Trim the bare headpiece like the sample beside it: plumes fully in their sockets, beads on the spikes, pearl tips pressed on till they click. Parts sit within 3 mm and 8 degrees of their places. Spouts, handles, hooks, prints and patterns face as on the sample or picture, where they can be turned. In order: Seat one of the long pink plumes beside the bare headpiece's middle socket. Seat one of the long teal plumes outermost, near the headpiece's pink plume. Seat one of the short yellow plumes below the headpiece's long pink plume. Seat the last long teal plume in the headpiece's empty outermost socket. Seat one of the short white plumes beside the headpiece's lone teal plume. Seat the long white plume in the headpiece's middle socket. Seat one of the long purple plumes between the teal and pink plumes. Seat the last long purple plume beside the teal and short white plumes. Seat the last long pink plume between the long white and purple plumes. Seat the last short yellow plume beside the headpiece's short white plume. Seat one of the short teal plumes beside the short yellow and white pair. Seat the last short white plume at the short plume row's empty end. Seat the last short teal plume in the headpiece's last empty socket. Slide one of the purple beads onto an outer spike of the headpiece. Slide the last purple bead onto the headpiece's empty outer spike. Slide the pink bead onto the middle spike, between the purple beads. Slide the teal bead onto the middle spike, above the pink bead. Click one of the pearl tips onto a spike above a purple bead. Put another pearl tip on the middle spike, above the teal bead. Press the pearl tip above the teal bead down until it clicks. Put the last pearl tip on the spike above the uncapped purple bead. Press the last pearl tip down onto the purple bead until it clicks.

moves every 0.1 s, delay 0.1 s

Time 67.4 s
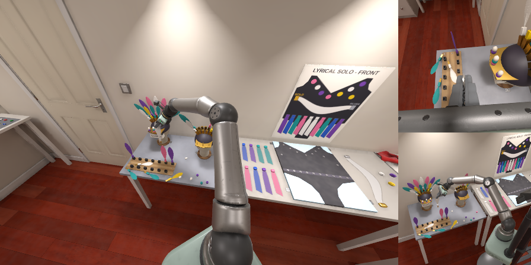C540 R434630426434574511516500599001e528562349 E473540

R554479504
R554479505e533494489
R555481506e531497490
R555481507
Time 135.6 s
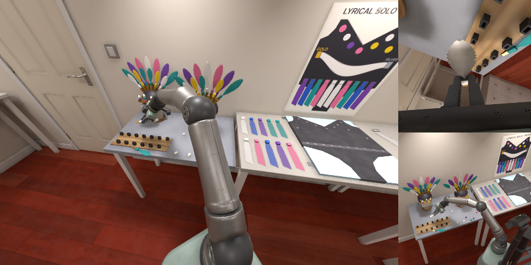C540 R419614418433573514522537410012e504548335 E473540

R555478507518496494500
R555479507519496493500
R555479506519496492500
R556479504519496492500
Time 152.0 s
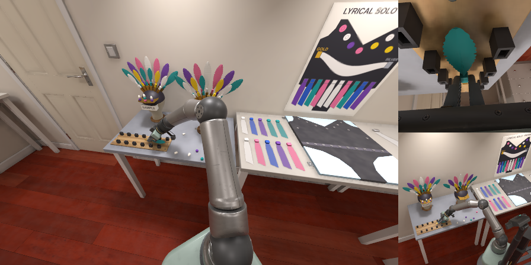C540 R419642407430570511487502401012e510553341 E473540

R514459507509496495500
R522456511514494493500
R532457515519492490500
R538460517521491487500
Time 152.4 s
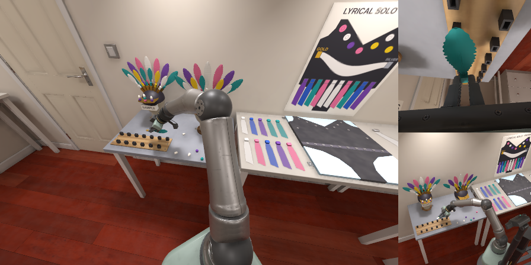C540 R429623411436574520496523403012e511542330 E473540

R542463516522490485500
R544465516523489484500
R545467514523488482500
R545470512522488481500
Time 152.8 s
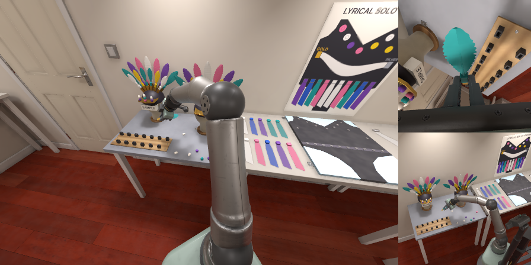C540 R445609418448578535518550415012e514536322 E473540

R544471510520488480500
R545472510519488478500
R545473508518488477500
R546473507517488476500
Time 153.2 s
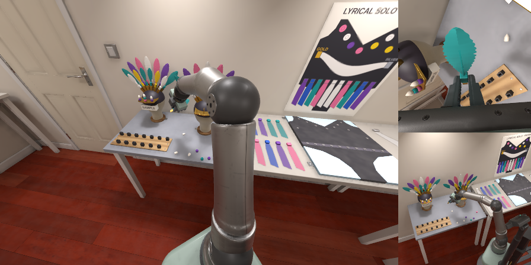C540 R465596422464578551550562440012e517530311 E473540

R548472505516489475500
R550472505514489475500
R551472504512489475500
R553473505511490475500
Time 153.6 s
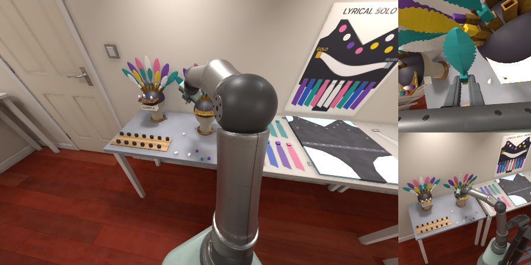C540 R487584425483575564580549465012e519526301 E473540

R552475506510492477500
R549479510507493479500
R538487515505495484500
R527494519504497489500
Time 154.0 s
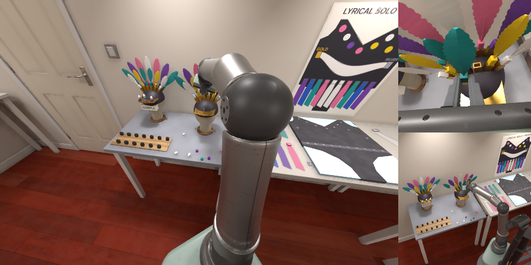C540 R510573430499568573596520482012e522525297 E473540

R516500518502498493500e506505514
R507502514501499495500
R503501507
R499500502
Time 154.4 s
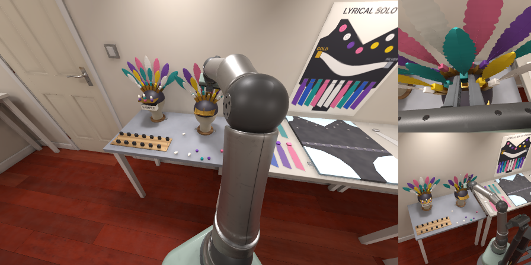C540 R515573436503566575598513485012e523526302 E473540

hold
hold
R499503499
R499506499
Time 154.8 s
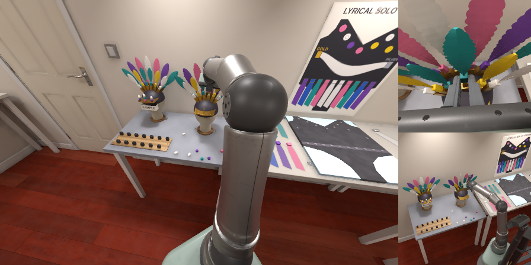C540 R515574436503566575598513485012e523526302 E473540

R499508500
R499509500
R499508500
R499505500
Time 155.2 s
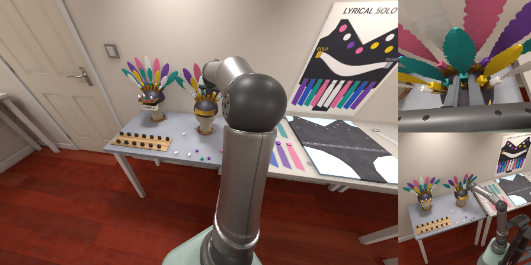C540 R514577436503566575598513485012e523526302 E473540

R499504500
hold
hold
R499506501
R498509501
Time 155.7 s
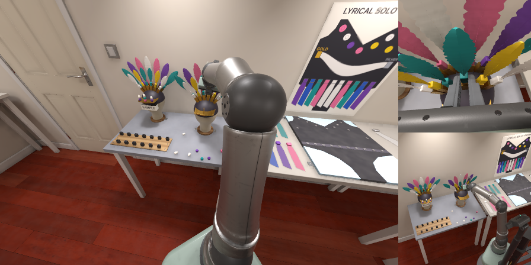C540 R514577436503566575598513485012e523526302 E473540

R498513501
R498515501
R498514501
R498512501
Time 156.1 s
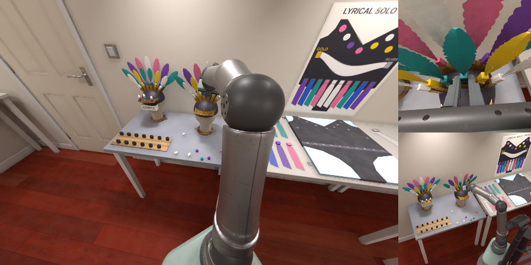C540 R514581436503565575598513485012e523527303 E473540

R499511501
hold
R499511502
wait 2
R499508501
R499506501
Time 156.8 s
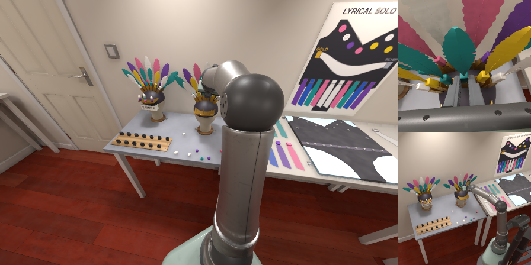C540 R514581436503565576598513485012e522527303 E473540

R500503501
R500501500498500501510
R500500500499500501507
R500499500
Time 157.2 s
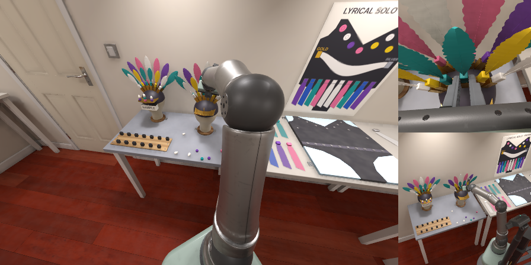C540 R514581436503566575598514484022e523527303 E473540

R500496496
R499492490
R498488481499500500500
R497487474497500500500
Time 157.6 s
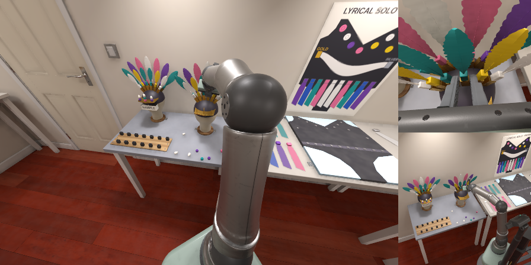C540 R514579433503566575598514484019e523525298 E473540

R494498470494499499500
R490514468491499500513
R486531465487499500500
R484541462483499500500
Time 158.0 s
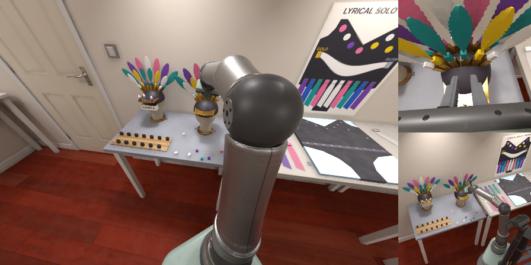C540 R510581419502574567598512484032e522523290 E473540

R484548463479499500500
R484551465478499500500
R484553467477499500500
R486553469477499501500
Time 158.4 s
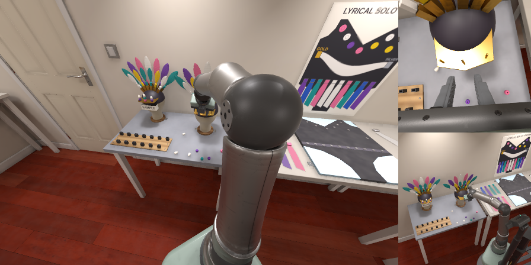C540 R503602403502591542598506483032e521524294 E473540

R488555472478498501500
R489555476479498501500
R492552482483499501500e503513536
R495546488487499500500
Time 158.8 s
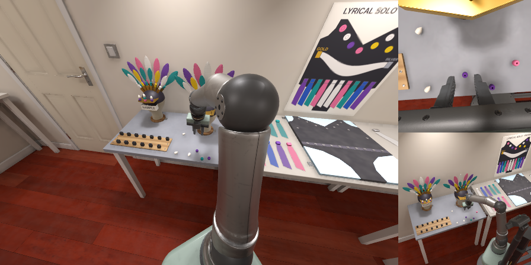C540 R498626391500599511599502484032e521529308 E473540

R498532493492499500500
R499519497496500500500
R500507499
R500502501
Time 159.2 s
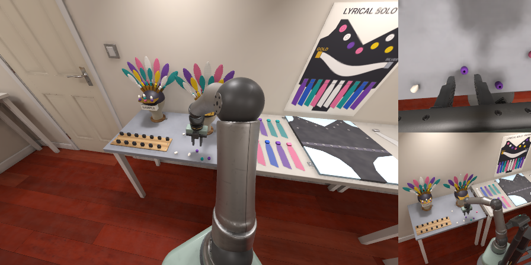C540 R497639388500600500599500484032e521532315 E473540

hold
hold
R500503500
R500509500
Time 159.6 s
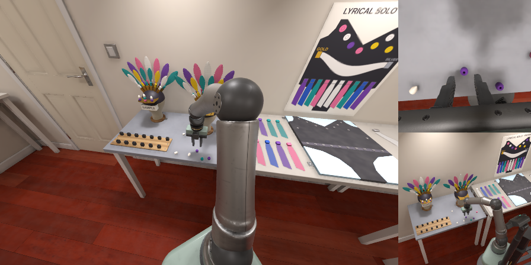C540 R497639389500600500599500484032e521532315 E473540

R499516500
R499520500
R499520499
R500517499
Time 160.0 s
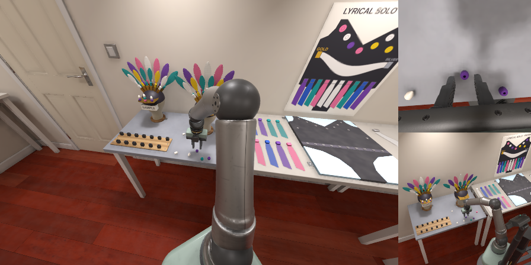C540 R497645389500600500599500484032e520534319 E473540

R500513500500500501500
R501509500
R500505500
hold
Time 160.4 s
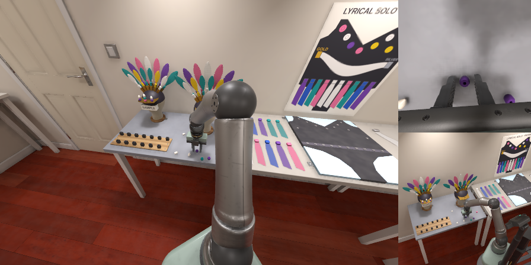C540 R497651388499600500599501484032e520536322 E473540

R500500500
R501500500500500500468
hold
R500500500
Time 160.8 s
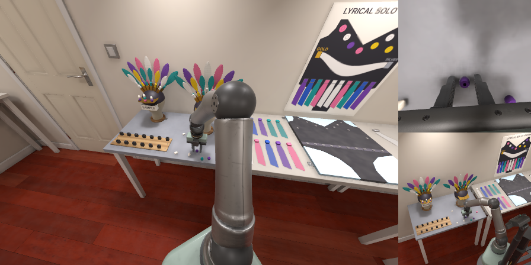C540 R497652388499600500599501484017e520536322 E473540

hold
hold
hold
R500495500
R500488500
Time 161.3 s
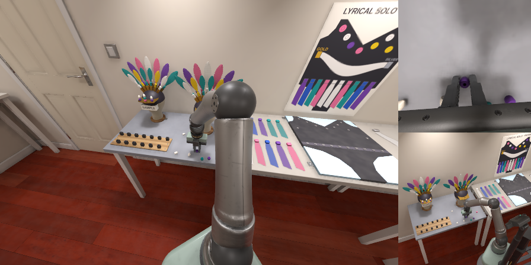C540 R497651388499600500599501484016e520535321 E473540

R500476501
R500465502
R500455505
R499450510
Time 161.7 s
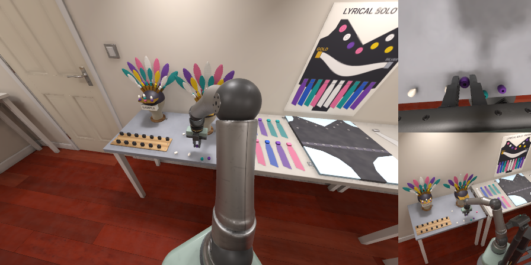C540 R497636390499600500599501484016e521532315 E473540

R499448515
R499449519
R499451523
R498453526
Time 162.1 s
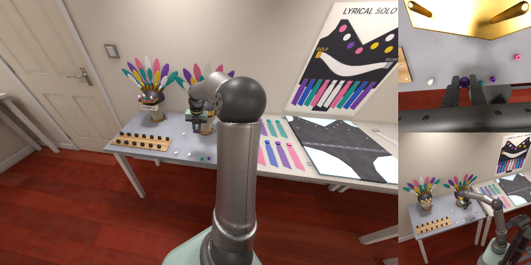C540 R497616396499600500599501484016e521531312 E473540

R499455529
R500458532
R501467533e500518529
R501477531e499520530
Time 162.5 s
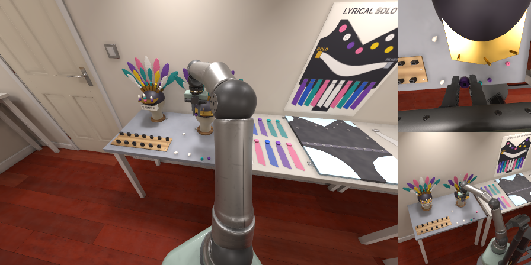C540 R496596409499600500599501484016e520535320 E473540

R502488524e498517524
R501497515
R501501507
R500501502
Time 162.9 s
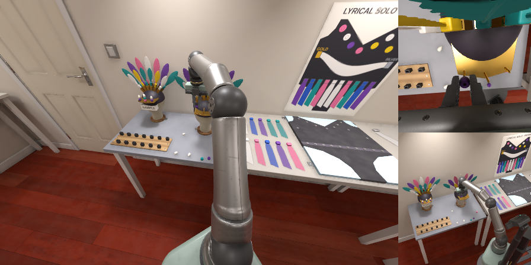C540 R497592418499600500599501484016e519542330 E473540

hold
hold
R500503501500500499500
R500506501
R499508501
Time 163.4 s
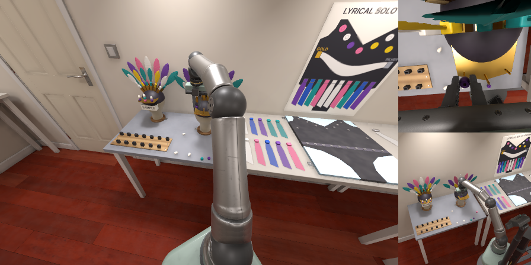C540 R497592418500600500599500484016e519542331 E473540

R500507501
R500507500
R500506500
hold
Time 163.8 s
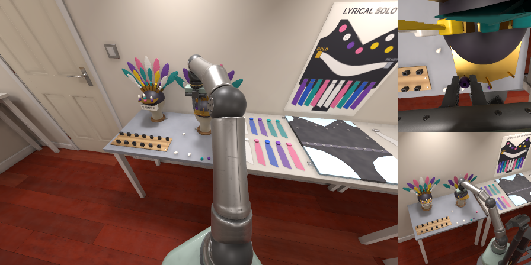C540 R497596418500600500599500484016e519542331 E473540

hold
hold
R500504500
R500507500
R500509500
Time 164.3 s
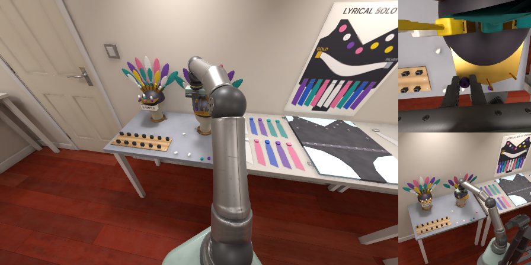C540 R497598418500600500599500484016e519542331 E473540

R500508500500500500510
R500505500
hold
hold
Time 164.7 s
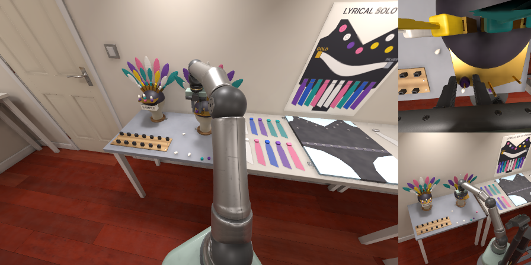C540 R497600418500600500599500484026e519542331 E473540

R500499500
R500495500
R500488500
R500478499
R501471497
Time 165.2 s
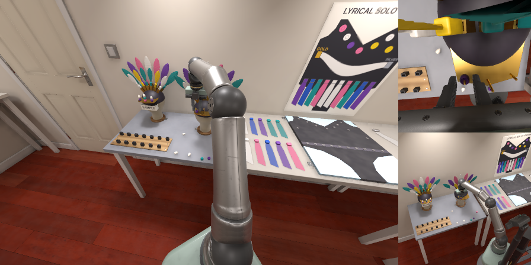C540 R497596418500600500599500484026e519542331 E473540

R504476491
R507485483500500500505
R512497472
R515508464
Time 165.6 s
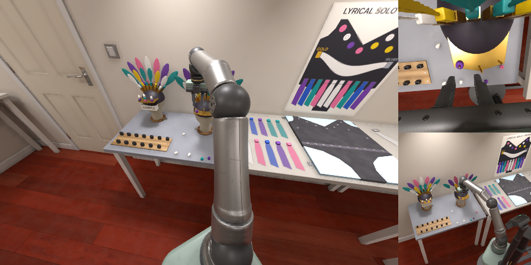C540 R500588411500600500599500485031e520536322 E473540

R517519459
R517528458
R516535460
R515539463
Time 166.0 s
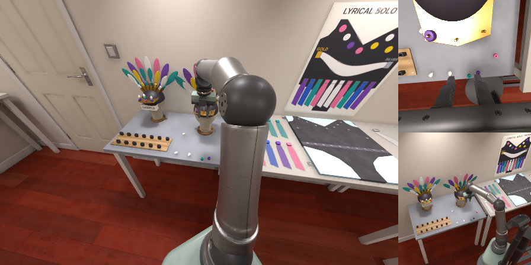C540 R507599393500600501599500484031e523527304 E473540

R514542467
R512545470
R510548475
R509548479
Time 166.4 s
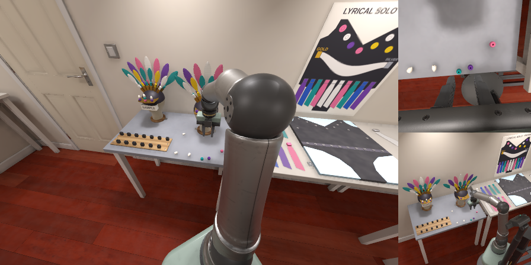C540 R512617381500600500599500484031e523525297 E473540

R507546484
R504541489
R502529495
R501517498
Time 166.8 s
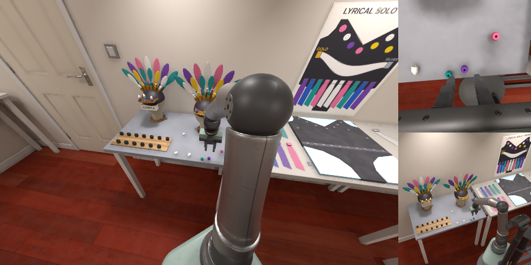C540 R515636375500600500599500484031e524526300 E473540

R500507499
hold
hold
hold
R500504500
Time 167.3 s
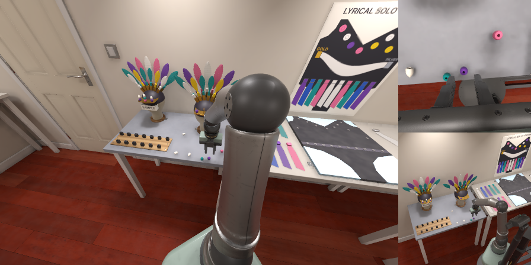C540 R515639374500600500599500484031e524526302 E473540

R499509500e505502506
R499515500e505504511
R500520500
R499520500
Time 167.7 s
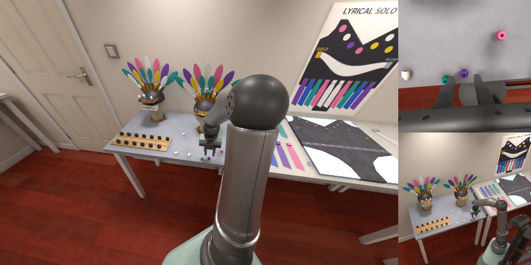C540 R515645374500600500599500484031e525528306 E473540

R500517500
R500513500
R499510500
R499505500
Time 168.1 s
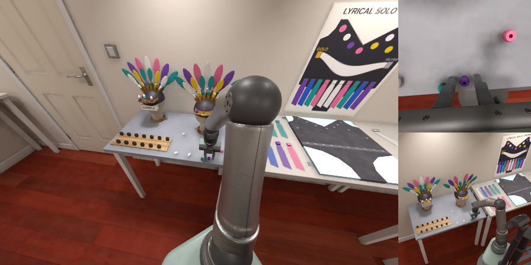C540 R514651374500600500599500484031e526530310 E473540

hold
hold
R500500500499499500468
hold
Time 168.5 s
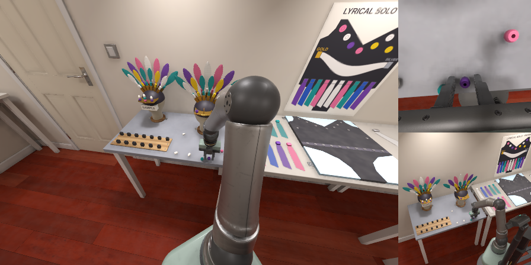C540 R514652374500600500599500485017e526530311 E473540

hold
hold
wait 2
R500495500
R500488500
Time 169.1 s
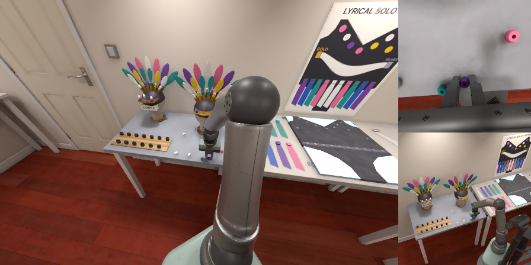C540 R514651374500600499599500485016e526530311 E473540

R500476501
R501465505
R502457512
R502453520
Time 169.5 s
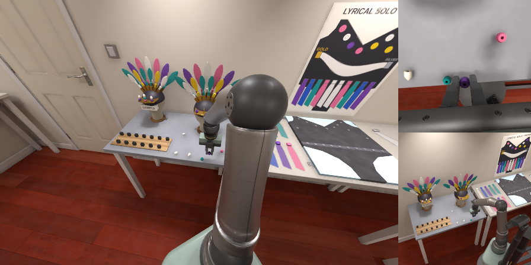C540 R515636377500600500599500485016e525527303 E473540

R503453526
R503454529
R502455531
R502455531
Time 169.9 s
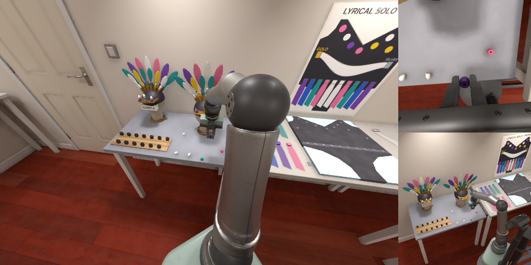C540 R516615389500600499599500485016e525527305 E473540

R502455531
R501455530
R501461527
R501469526
